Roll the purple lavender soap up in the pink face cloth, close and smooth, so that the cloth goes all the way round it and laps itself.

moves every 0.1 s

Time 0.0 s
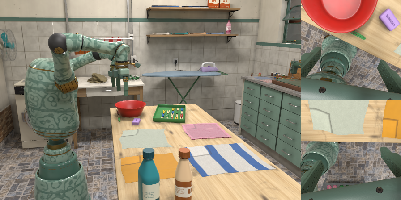C514 R462567572500600501541501409110e394503546 L440584671499600499540500409110e402529733

L499500500500500500496
L497502504500504500500
R499499500 L494505511500509500487
L489510523500518500500
L484515535500528500490
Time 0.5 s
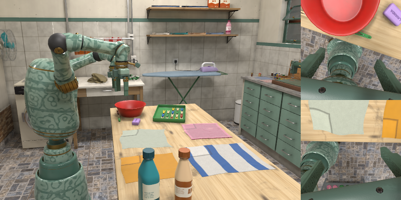C514 R462567571500600501541501409110e394503546 L438587676499600499527500404096e401532739

L480519542500535500500
L478521544501537500489e483533543
L478521545501538500500e478536543
L478521545501538501489e475536539
L478521545501538501500e471535536
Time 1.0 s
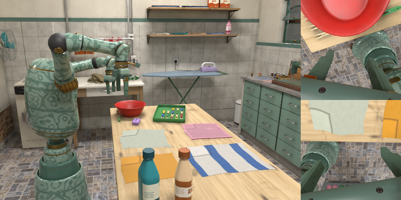C514 R462567572500600501541501409110e394503546 L426598701500600499456499410064e391550762

L478521545501538501490e467535534
L478521545501537501500
L479521544501537500496
L482517537501531500500
L487512526501522501500
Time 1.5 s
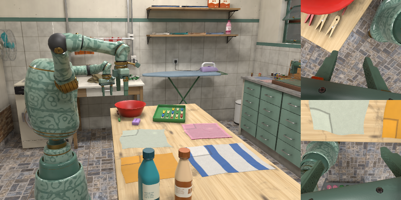C514 R461567572500600501541501409110e394503546 L417608723500600500412500453050e372566777

L493506514501512501500
L497502506
L499500501
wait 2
R500501500
R499503498501501500500
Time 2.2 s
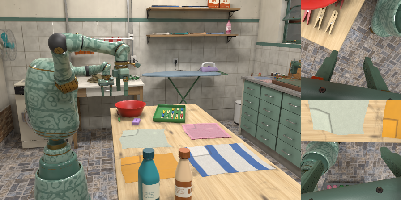C514 R462567572500600501541501409110e394503546 L416610725500600500409500459050e369568779

R499507495503501501500e500509490
R498511493505502501500e501516484
R498517492506503502500e502523480
R498523493507503503500e505530477
R499529496508502504500e508537475
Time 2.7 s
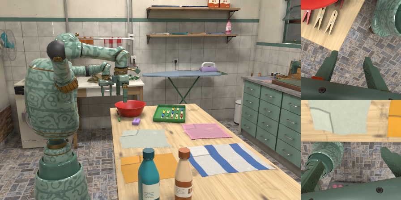C514 R461575569498599510537510408110e395513537 L416610725500600500409500459050e369568779

R500535501509501504500e511543476
R500539508510499505500e515549478
R501542517510497506500e521554482
R503543526509494506500e529557489
R506543535508491505500e534556497
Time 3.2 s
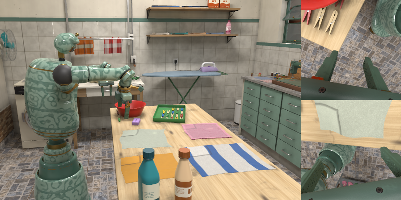C514 R462595575487595527538530413110e404539527 L416609725500600500409500459050e369568779

R510543544507487503500e539555505
R512541551506483500500e544549515
R513536558504480498500e547544523
R512529562502478497500e548537532
R510522564500477495500e548525539
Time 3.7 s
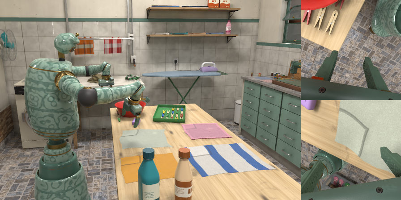C514 R468616602477593530563537432110e428564536 L416609725500600500409500459050e369568779

R508517563498477493500e545514543
R507512561497477491500e541507546
R506506556496478489500e536501547
R504502550495479488500e530496545
R504500543494481488500e525492543
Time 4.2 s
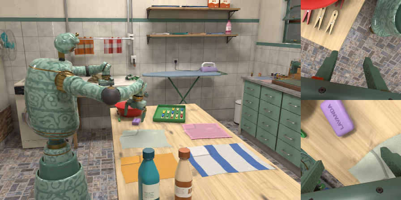C514 R472621633483598514590521462110e450568560 L416610725500600500409500459050e369568779

R504498536494484489500e520488540
R503496530494486490500e515487534
R503496523495489491500e510488526
R502496516497492493500e507491521
R501497510498495496500e504494513
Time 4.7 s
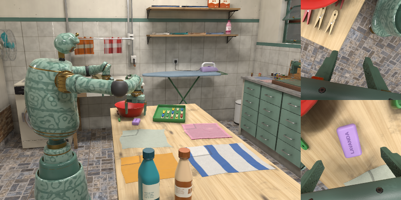C514 R474620648498600501599502483110e457561577 L416610725500600500409500459050e369568779

R500498505499497498500
hold
hold
R500500499
hold
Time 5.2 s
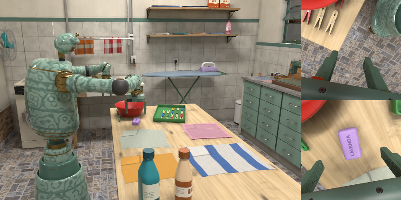C514 R475620649500600500599500486110e458561579 L416610725500600500409500459050e369568779

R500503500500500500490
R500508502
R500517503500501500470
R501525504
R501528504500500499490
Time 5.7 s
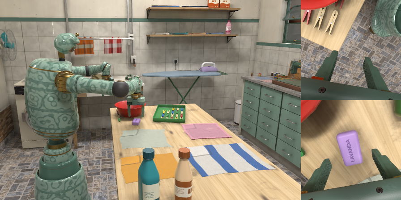C514 R475626650500600500599500485079e458565580 L416610725500600500409500459050e369568779

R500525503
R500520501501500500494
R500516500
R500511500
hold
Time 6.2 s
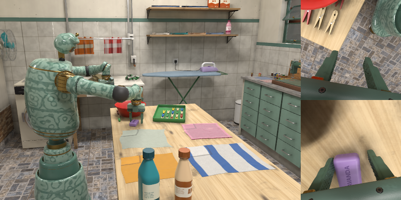C514 R475637651500600500599500485063e458571581 L416610725500600500409500459050e369568779

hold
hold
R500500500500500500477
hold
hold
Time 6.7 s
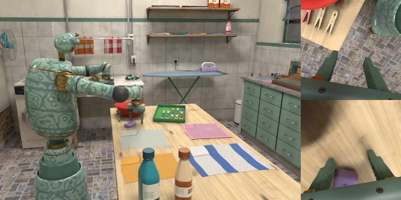C514 R476637651500600500599500485062e458571582 L416610725500600500409500459050e369568779

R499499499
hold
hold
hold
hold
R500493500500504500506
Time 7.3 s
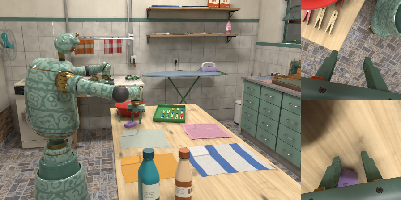C514 R475637651500600500599500485039e458571581 L416610725500600500409500459050e369568779

R499485499500508500522
R494479492500515499500
R489477485500520500516
R483484475500523500500
R479493469500523500506
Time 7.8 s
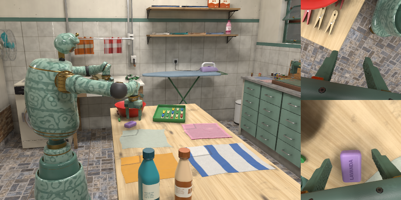C514 R470628644501600500589499454084e456564574 L416610725500600500409500459050e369568779

R481498472500518501500
R487500481500512501500
R493500491
hold
hold
hold
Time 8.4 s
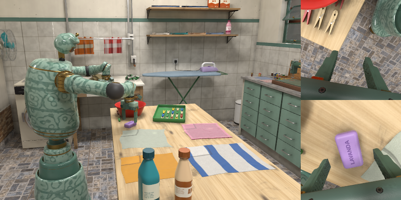C514 R465628637500600501581500442084e453563566 L416610725500600500409500459050e369568779

R502504502499500500494
R503509504500499500484
R502515504500499500500
R501518502500500500494
R500517501
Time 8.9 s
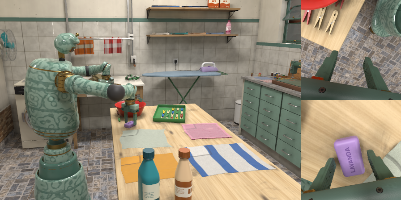C514 R467634638500600500581500442062e454566568 L416610725500600500409500459050e369568779

R500513500
R500507500
hold
hold
R499499499500499500477
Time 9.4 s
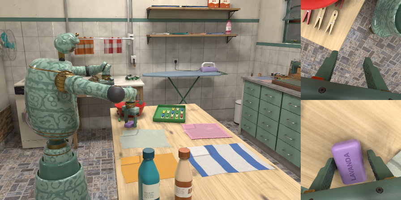C514 R467637638500600500581500442062e454568568 L416610725500600500409500459050e369568779

hold
hold
hold
hold
R500500500500501500492
hold
